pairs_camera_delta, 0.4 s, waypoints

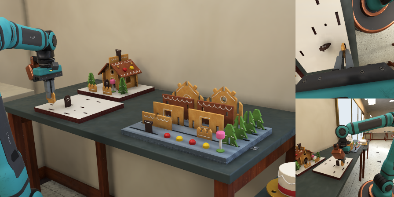R -405 -15 1606, 5 96 26, -64 23 -73, 7. Camera 474, -4 -96 -27

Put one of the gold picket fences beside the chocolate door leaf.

position x=-4 y=+15 z=+8 rotation rx=+0.2 ry=-0.1 rz=+0.4 grip=+1
